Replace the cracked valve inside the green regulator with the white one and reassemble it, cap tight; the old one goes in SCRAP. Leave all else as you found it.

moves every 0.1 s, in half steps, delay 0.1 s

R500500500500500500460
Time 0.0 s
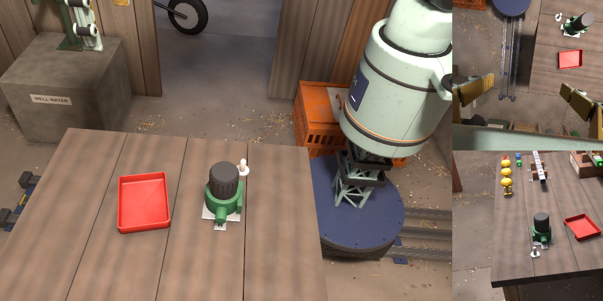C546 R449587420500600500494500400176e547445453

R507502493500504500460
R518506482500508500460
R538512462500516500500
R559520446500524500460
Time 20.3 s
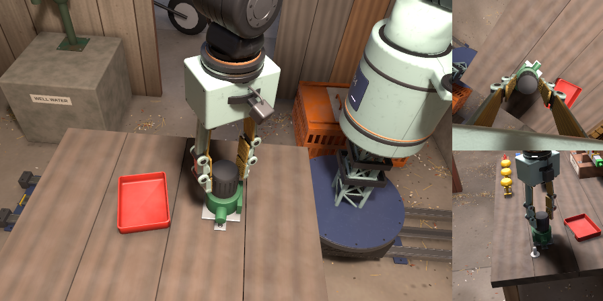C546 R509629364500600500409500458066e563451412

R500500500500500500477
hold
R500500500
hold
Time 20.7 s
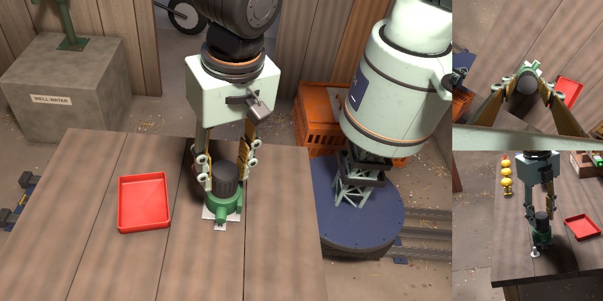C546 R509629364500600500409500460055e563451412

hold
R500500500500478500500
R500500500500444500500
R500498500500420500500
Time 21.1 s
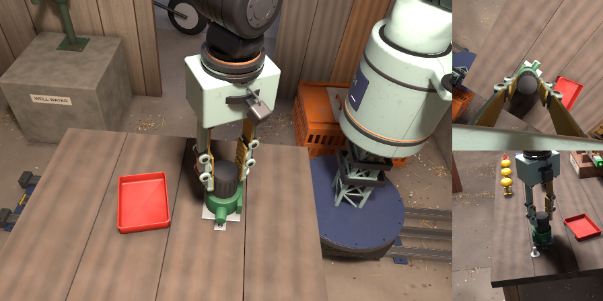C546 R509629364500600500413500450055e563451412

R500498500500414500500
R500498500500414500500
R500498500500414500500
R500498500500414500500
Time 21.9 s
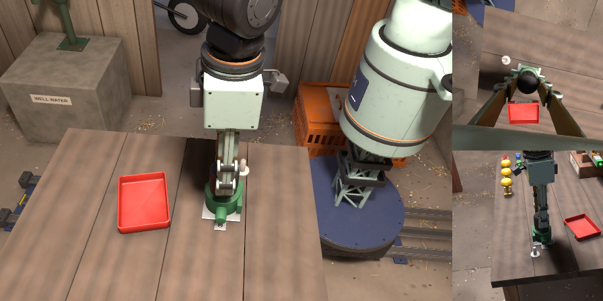C546 R509629364500600500519500402055e563451412

R500496500500414500500
R500496500500414500500
R500496500500414500500
R500496500500414500500
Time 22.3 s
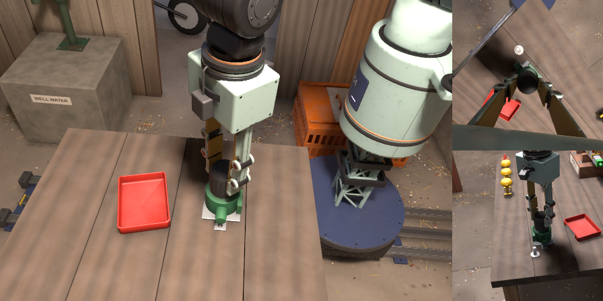C546 R509629364500600500572500431055e563451412

R500496500500414500500
R500496500500414500500
R500496500500414500500
R500496500500414500500
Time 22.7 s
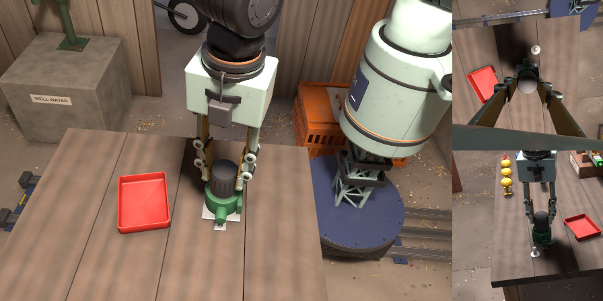C546 R509629364500600500599500485055e563451413

R500496500500414500500
R500496500500412500500
R500496500500412500500
R500496500500414500500
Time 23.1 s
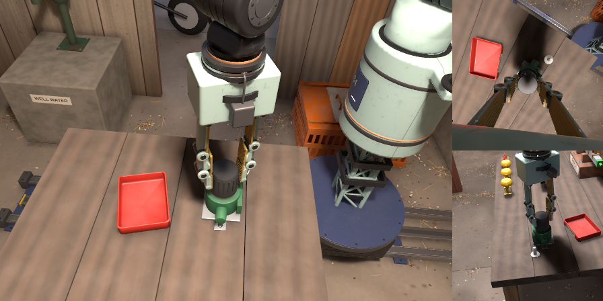C546 R509628364500600500589500546055e563451413

R500496500500414500500
R500496500500414500500
R500496500500414500500
R500496500500414500500
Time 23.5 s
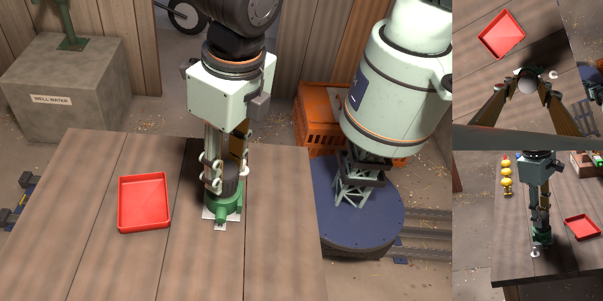C546 R509628364500600500546500589055e563451413

R500496500500414500500
R500496500500414500500
R500496500500412500500
R500496500500414500500
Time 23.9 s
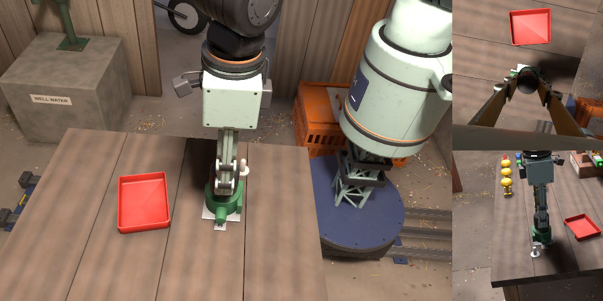C546 R509628364500600500486500599055e563451413

R500496500500430500500
R500496500500462500500
R500496500500488500500
hold
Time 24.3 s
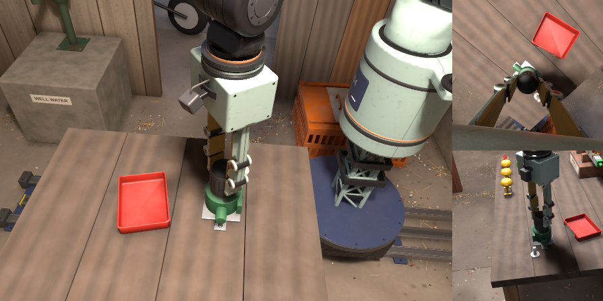C546 R509628364500600500448500585055e563451413

hold
R500500500
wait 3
R500500500500500500511
hold
hold
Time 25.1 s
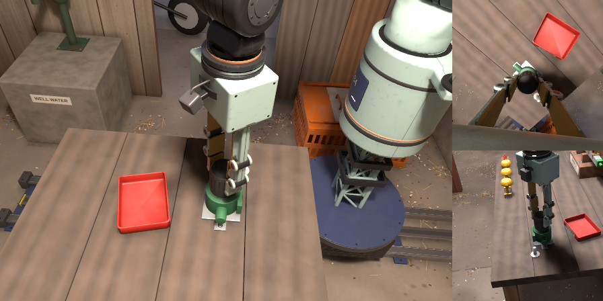C546 R509628364500600500448500585060e563451413

hold
R500500500500510500500
R500500500500540500500
R500498500500570500500
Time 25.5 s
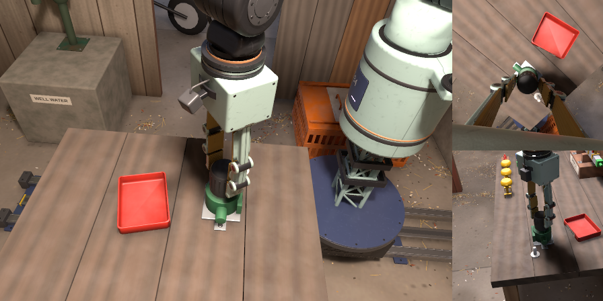C546 R509628364500600500458500591066e563451413

R500498500500586500500
R500500500500588500500
R500502500500586500500
R500502500500586500500
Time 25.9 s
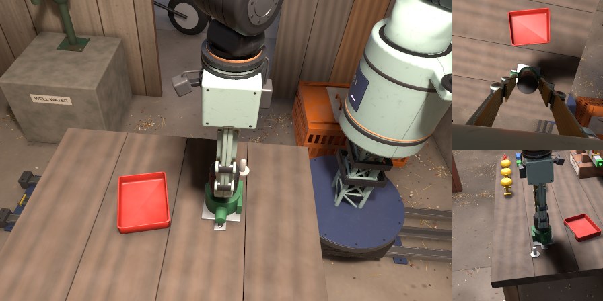C546 R509628364500600500518500598066e563451413

R500500500500586500500
R500500500500586500500
R500500500500586500500
R500500500500586500500
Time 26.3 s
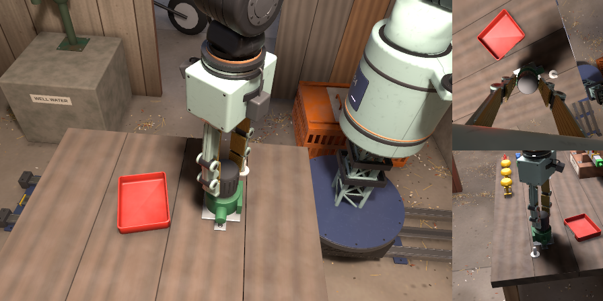C546 R509628364500600500572500570066e563451413

R500500500500586500500
R500500500500586500500
R500500500500586500500
R500500500500586500500
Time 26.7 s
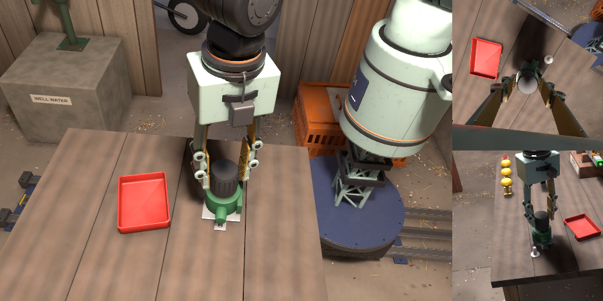C546 R509628364500600500599500515066e563451413

R500500500500586500500
R500500500500586500500
R500500500500586500500
R500500500500586500500
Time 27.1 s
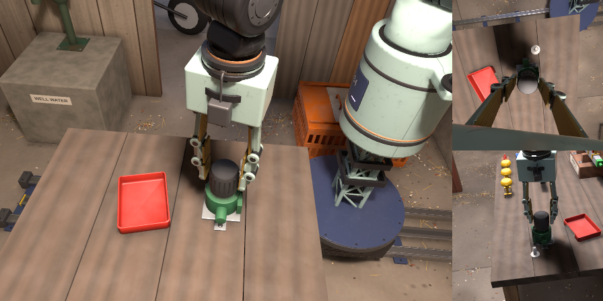C546 R509628364500600500589500455066e563451413

R500500500500586500500
R500500500500586500500
R500500500500586500500
R500500500500586500500
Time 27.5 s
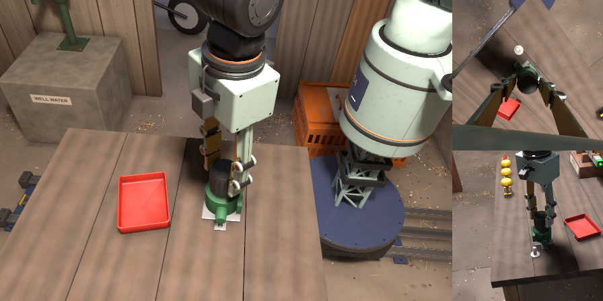C546 R509628364500600500547500412066e563451413

R500500500500586500500
R500500500500586500500
R500500500500586500500
R500500500500586500500
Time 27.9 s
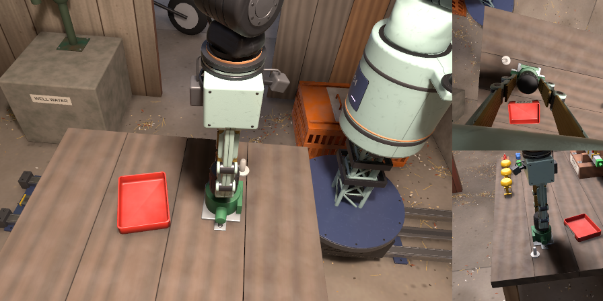C546 R509628364500600500487500401066e563451413

R500500500500586500500
R500500500498586500500
R500500500498584500500
R500500500500586500500
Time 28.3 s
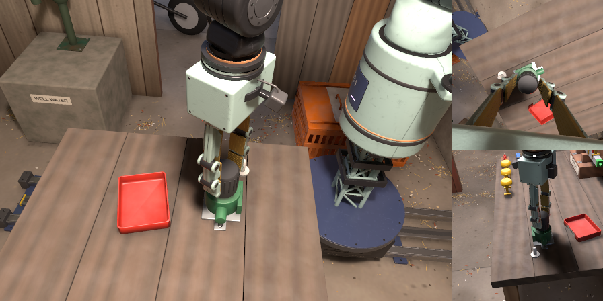C546 R509628364500600500432500427066e563451413

R500500500500586500500
R500500500500586500500
R500500500500562500500
hold
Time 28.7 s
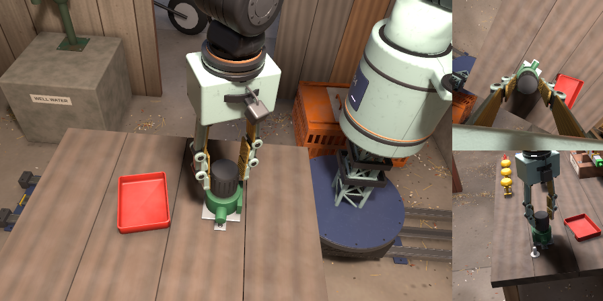C546 R509628364500600500403500475066e563451413

hold
R500500502500500500477
R500500500500500500500
hold
